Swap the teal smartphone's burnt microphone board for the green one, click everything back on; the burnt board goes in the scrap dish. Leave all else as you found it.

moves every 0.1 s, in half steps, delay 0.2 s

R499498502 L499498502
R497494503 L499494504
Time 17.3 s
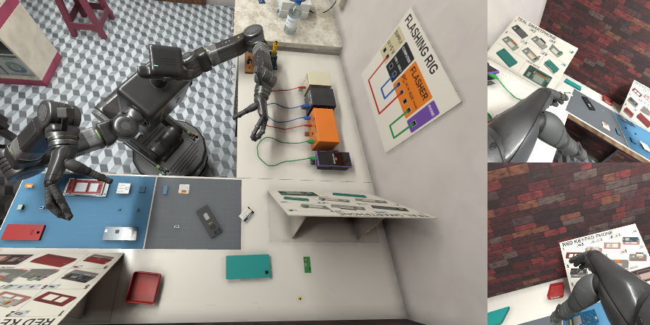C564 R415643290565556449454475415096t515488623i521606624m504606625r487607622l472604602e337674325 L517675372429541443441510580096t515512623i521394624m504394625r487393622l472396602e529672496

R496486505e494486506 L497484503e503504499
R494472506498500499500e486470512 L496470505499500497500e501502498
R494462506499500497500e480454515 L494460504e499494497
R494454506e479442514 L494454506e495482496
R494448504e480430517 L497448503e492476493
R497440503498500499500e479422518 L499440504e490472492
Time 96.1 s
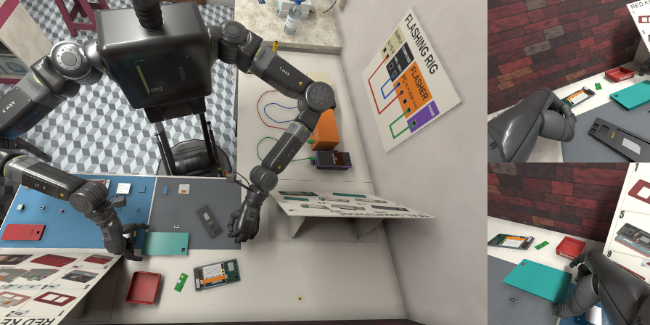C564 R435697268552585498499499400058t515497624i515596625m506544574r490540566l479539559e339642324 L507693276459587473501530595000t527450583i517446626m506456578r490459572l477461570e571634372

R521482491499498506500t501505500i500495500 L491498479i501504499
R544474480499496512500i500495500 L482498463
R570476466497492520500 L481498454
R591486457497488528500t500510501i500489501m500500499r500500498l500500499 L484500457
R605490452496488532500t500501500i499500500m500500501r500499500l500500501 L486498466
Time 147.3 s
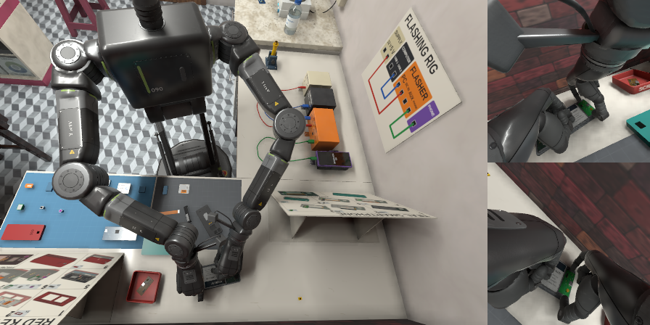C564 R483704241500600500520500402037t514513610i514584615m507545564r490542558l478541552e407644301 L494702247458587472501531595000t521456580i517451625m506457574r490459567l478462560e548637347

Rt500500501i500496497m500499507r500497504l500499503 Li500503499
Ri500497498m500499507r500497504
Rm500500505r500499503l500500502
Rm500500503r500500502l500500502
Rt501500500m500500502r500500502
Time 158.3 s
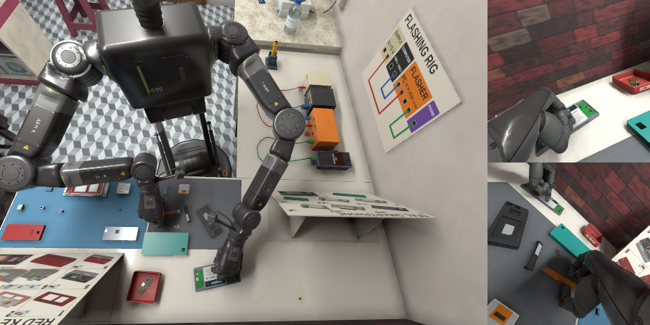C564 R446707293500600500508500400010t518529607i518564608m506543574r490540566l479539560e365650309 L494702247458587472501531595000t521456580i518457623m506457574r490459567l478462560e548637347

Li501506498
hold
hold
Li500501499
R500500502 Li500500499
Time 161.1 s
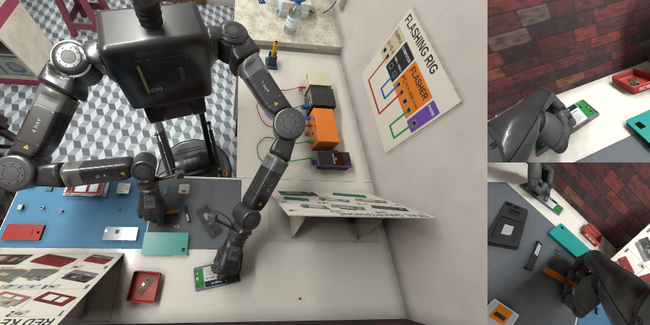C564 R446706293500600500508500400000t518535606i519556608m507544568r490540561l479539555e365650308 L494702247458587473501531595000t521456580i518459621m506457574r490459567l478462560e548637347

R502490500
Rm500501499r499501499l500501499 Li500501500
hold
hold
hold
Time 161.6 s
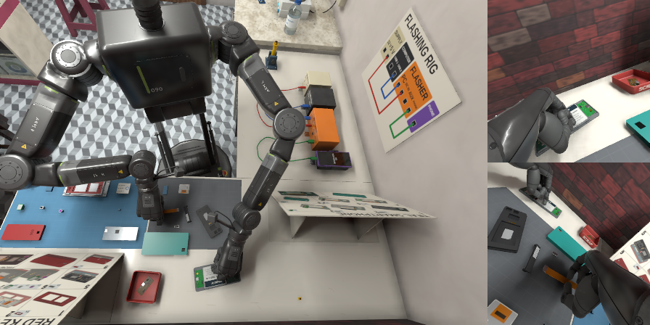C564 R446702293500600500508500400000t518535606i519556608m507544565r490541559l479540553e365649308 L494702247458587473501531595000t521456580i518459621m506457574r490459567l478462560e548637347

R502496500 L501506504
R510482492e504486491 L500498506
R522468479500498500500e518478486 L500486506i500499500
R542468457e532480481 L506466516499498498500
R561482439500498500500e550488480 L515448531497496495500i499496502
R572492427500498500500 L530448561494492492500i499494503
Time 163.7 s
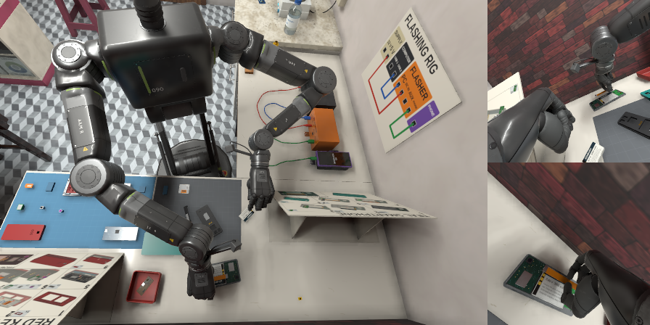C564 R491700239499600501513501401000t518535606i519556608m507544564r490542558l478541552e419641302 L523678294488583445486553583000t521456580i517452624m506457574r490459567l478462560e580640397

hold
hold
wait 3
R494496499
hold
hold
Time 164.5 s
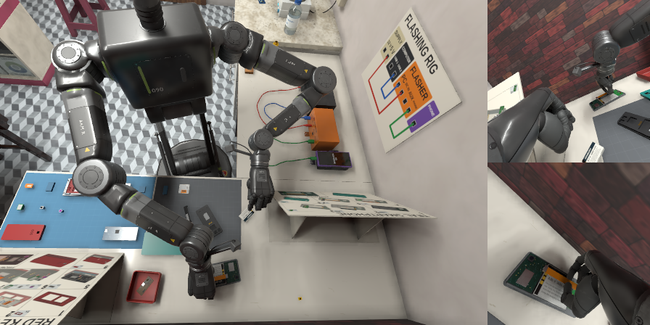C564 R492702239500600500514500401000t518535606i519556608m507544565r490542558l478541552e419643303 L523678294488583445486553583000t521456580i517452624m506457574r490459567l478462560e580640397

hold
L488508474503504505500
L474520446508510510500
L463532419512514517500
R498500501 L455538406514518520500
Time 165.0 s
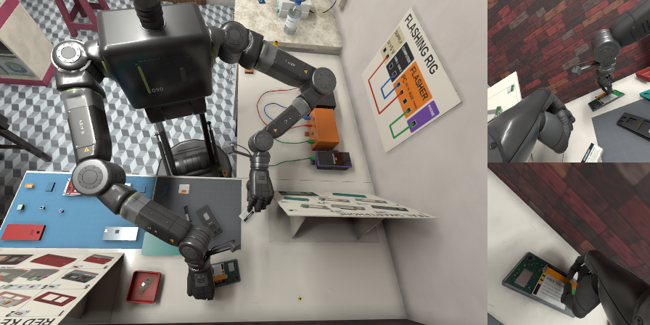C564 R491702239500600500514500401000t518535606i519556608m507544564r490542558l478541552e419643303 L521679291486583446486552584000t521456580i517452624m506457574r490459567l478462560e579640396

R498506501 L453542400515518522500
R500512502500498500500 L451542397515520522500e456488394
R500514502 L451542397517518523500
R500512502 L453540398516518520500
L456538403514516520500
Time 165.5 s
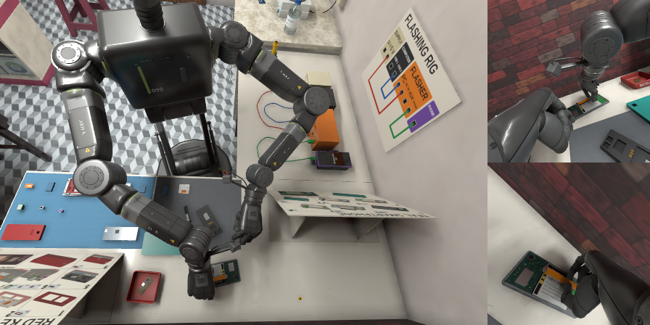C564 R491704239500600500514500401000t518535606i519556608m507544565r490542558l478541552e419643303 L509690269465585461492539592000t521456580i517452624m506457574r490459567l478462560e571642375

L467532409510514517500
L480520421506508510500
Rt501503499i500496497r500501499 L492510432
L494512451
L495516470
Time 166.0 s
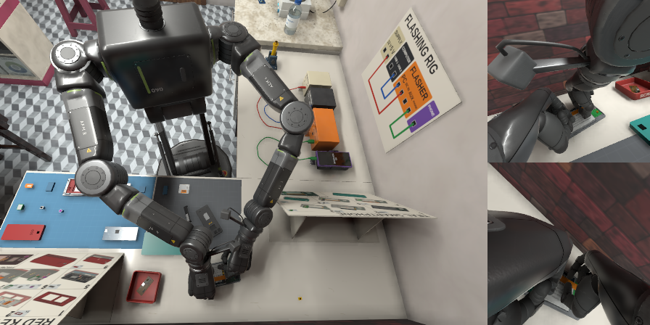C564 R491705239500600500515500401000t518535606i519556608m507544564r490542558l478541552e420644304 L500698248450583475498528596000t521456580i517452624m506457574r490459567l478462560e552630349

L495520486
L499520498
L498518501
L499518504
L499518504
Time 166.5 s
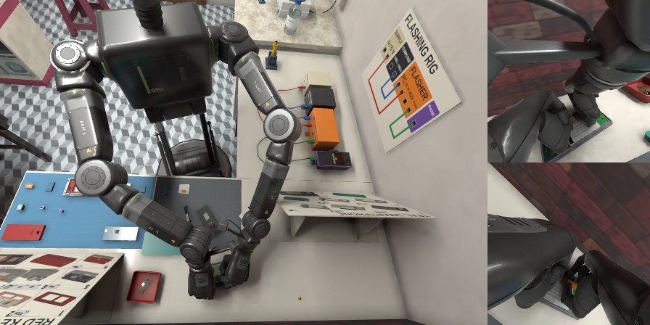C564 R491705239500600500515500401000t518535606i519556608m507544564r490542557l478541552e420644304 L499702242450583474498529596000t521456580i518453624m506457574r490459567l478462560e541629342

hold
Li499498501
Li499497501
hold
Rt500501500i500498499
Rt500500499i500501500 Li499496501
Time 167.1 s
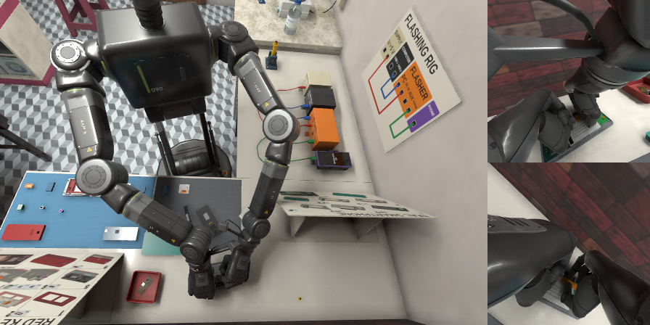C564 R491706239500600500515500401000t518535606i519556608m507544564r490542557l478541552e420644304 L499702242450582474498529596000t521456580i518454624m506457574r490459567l478462560e541631342

Rt500499500
Rt500498500i500502500
Rt500496501i500503500
Rt500495500i499504500 Li498495502
Rt500494500i499505500
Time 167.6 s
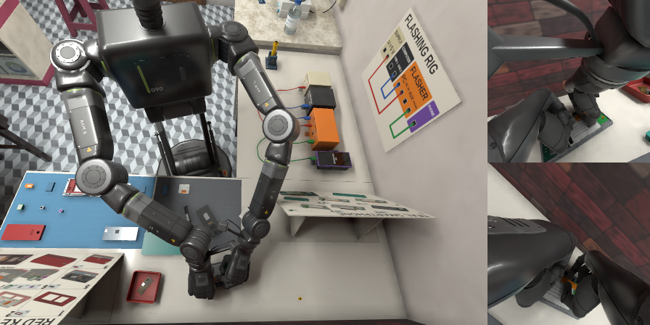C564 R491706239500600500514500401000t518535607i519556608m507544564r490542557l478541552e420644304 L498702242450582474498529596000t521456580i518454624m506457574r490459567l478462560e540631342

Ri499505500
Rt499494500
Li498494502
R498496501t500501500m500499503r500500502l500500502 Li498494502
R498492500t500503500m500500506
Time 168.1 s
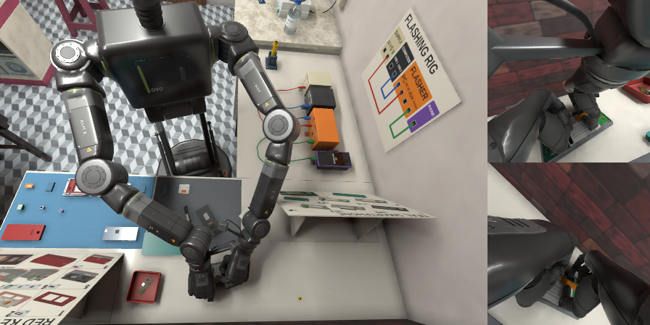C564 R491705239500600500515500401011t518528607i518563608m507544565r490542557l478541552e420644304 L499702242450583474498529596000t521456580i517453624m506457574r490459567l478462560e541630342

R500482500i500499500m500499507r500498506l500498505 L499510504
R500474500m500500506 L499496504
R500464500t500501500r500500504l500500503 L501478511
R498452500r500500502l501500502 L503460521501500496500
R497452503m500500501r500500502l501500502 L506452543499500496500i500502499
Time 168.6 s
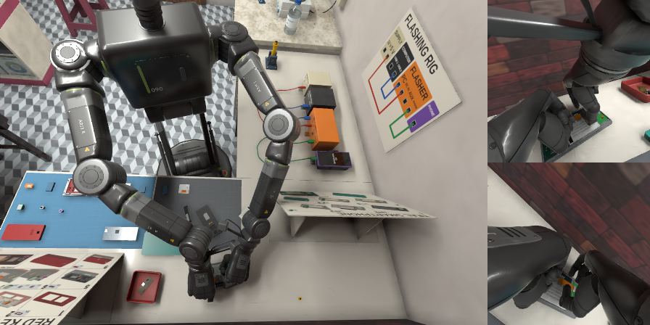C564 R491702239500600500515500401008t518531607i518563608m507543572r490540563l478539557e419643303 L499702242451583474498529596000t521456580i517450625m506457574r490459567l478462560e541630342

L510462568498500491500i501504499
R499490506 L514474578499500489500
Rr500500501 L513482573499500489500
L508486558500502492500
L505490545500502494500i500501500
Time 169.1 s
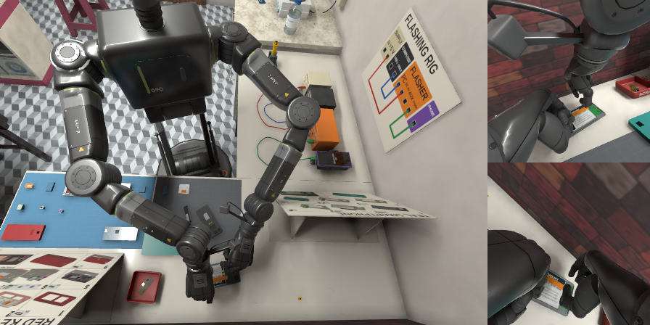C564 R491695239500600500515500401007t518531607i518563608m507543573r490541565l479539559e417640302 L502693254456586473499530595000t521456580i517451625m506457574r490459567l478462560e556629352

L503492530
L500496516
hold
Rm499500501
hold
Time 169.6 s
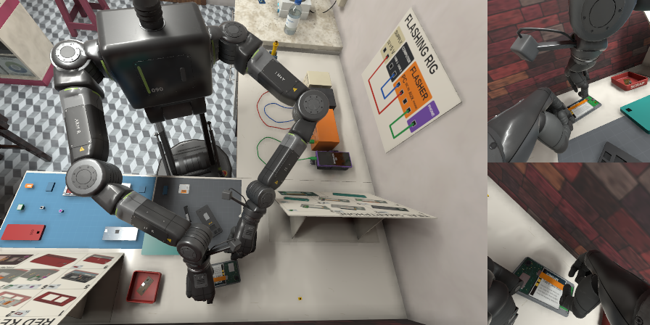C564 R491695239500600500515500401007t518531607i518563608m507543573r490541566l479539559e418640302 L504692262459587473501530595000t521456580i517452625m506457574r490459567l478462560e564631361

Rm500500501
Rt500497504i499504506
Rt500486514i497517516
Rt500472518i497533517
Rt500466513i499537509
Rt499471503
Rt498484499i501511498
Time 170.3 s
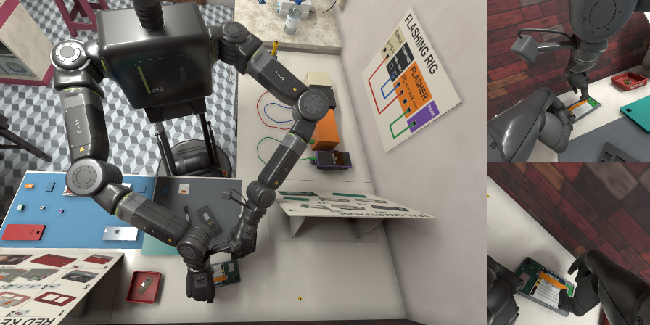C564 R491695239500600500515500401029t518518620i515580624m506543574r490541566l479539559e418640302 L504692262459587473501530595000t521456580i517452625m506457574r490459567l478462560e564631361

Rt497492498
Rt498496499
R495498505500500498500t499506501i500497501
R483496527502498490500t500511501i500492502
R470494552504494483500t500511501i500489502e414514481
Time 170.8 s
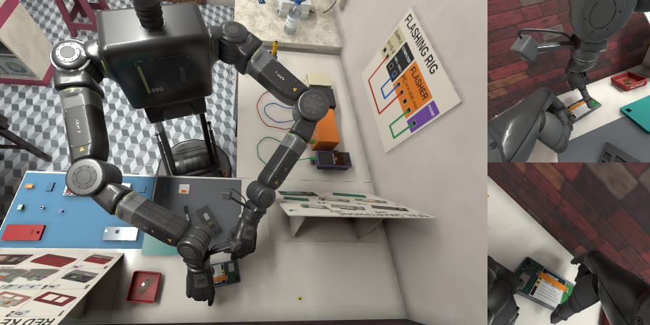C564 R491695239500600500515500401071t515488623i515606624m506543575r490541566l479539559e418640302 L504692262459587473501530595000t521456580i517452625m506457574r490459567l478462560e564631361

R454492579509492473500t500505500i500488501e379522480 Le497492495
R446492594510490469500t500504500i500496500e370526492
R441490603513490466500t500504500i500497500e367530504
R442492607513488466500t500505500i500497500e371530515
R443494605513488466500t501518500i501482500m500500497r500500498l500500499e376530525
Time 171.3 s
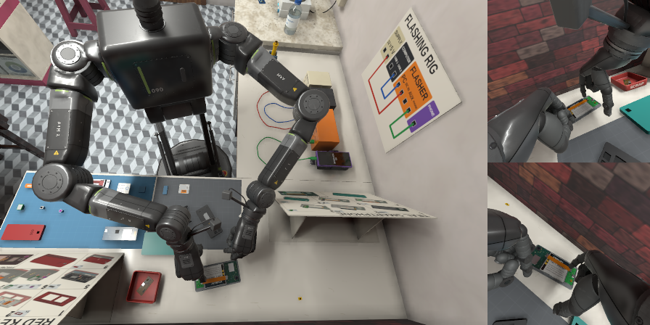C564 R484694255518598504520501402052t515501625i515592626m506543575r490541566l479539559e397643300 L504692262459587473501530595000t521456580i517452625m506457574r490459567l478462560e564630360

R442494607511488466500t500501500i500499500m499500500r500499500l500500501e380528534
R443494603513488466500t500497500
R447494598513488466500i499509499m500500501r500500501
R454500585512490470500
R463508573508492475500
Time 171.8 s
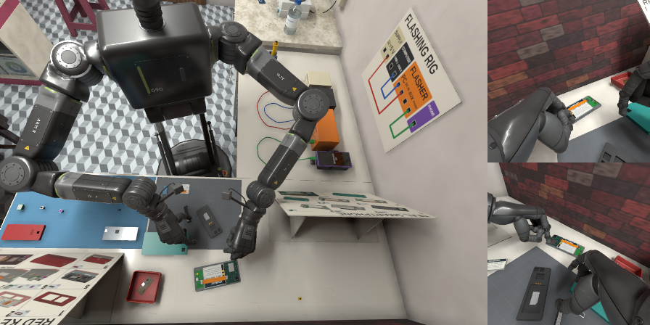C564 R473692280543589514529501404045t515506625i516589626m506543574r490540566l478539560e368650307 L504692262459587473501530595000t521456580i517452625m506457574r490459567l478462560e564630360

R478522548506494485500
R490532522
R498526508
hold
R500500502
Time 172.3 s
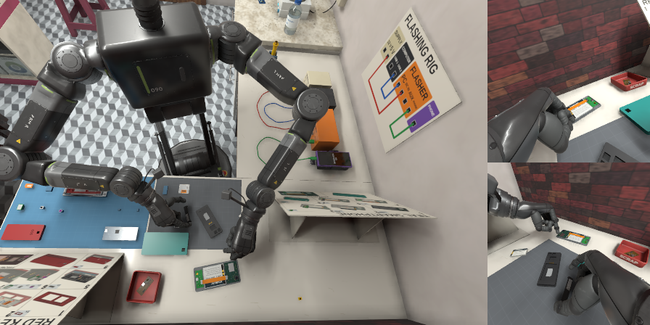C564 R468697293555581520534501406048t515504625i515590625m506543574r490540566l478539560e354655317 L504692262459587473501530595000t521456580i517452625m506457574r490459567l478462560e563630360

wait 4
R501498502
hold
hold
R501498502
hold
hold
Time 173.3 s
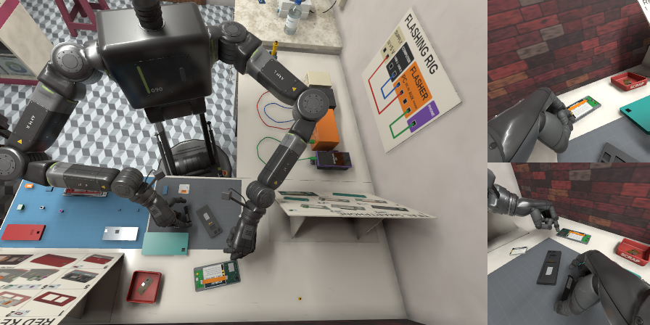C564 R468697293555581520534501406048t515504625i515590625m506543574r490540566l478539560e354656317 L504692262459587473501530595000t521456580i517452625m506457574r490459567l478462560e564630360

R500510502
R500522502e501506502
R499530504e501510504
R500524502e501508504
Re501508504
R500502502
